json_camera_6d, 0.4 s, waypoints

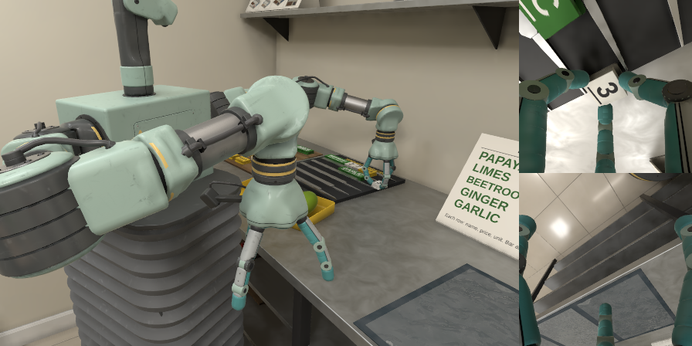R 20 145 558, 0 93 36, 58 -30 76, 142, tips 0 -82 147, 71 41 147, -71 41 147. L 412 31 1273, 1 93 36, 86 -19 48, 37, tips 0 24 146, 24 -14 146, -24 -14 146. Base. Camera 523, 0 -93 -36
{"right": {"position": [0.020, 0.145, 0.558], "rotation": [-0.817, -0.206, 0.538, 0.576, -0.295, 0.762], "gripper": 0.142, "thumb": [0.000, -0.082, 0.147], "index": [0.071, 0.041, 0.147], "middle": [-0.071, 0.041, 0.147]}, "left": {"position": [0.412, 0.031, 1.273], "rotation": [-0.513, -0.303, 0.803, 0.859, -0.188, 0.477], "gripper": 0.037, "thumb": [0.000, 0.024, 0.146], "index": [0.024, -0.014, 0.146], "middle": [-0.024, -0.014, 0.146]}, "base": [0.000, 0.000, 0.000]}

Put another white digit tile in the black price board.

{"right": {"position": [0.020, 0.144, 0.559], "rotation": [-0.817, -0.206, 0.539, 0.577, -0.295, 0.762], "gripper": 0.142, "thumb": [0.000, -0.082, 0.147], "index": [0.071, 0.041, 0.147], "middle": [-0.071, 0.041, 0.147]}, "left": {"position": [0.402, 0.025, 1.289], "rotation": [-0.512, -0.302, 0.804, 0.859, -0.188, 0.476], "gripper": 0.022, "thumb": [0.000, 0.018, 0.143], "index": [0.012, -0.010, 0.142], "middle": [-0.012, -0.009, 0.142]}, "base": [0.000, 0.000, 0.000]}
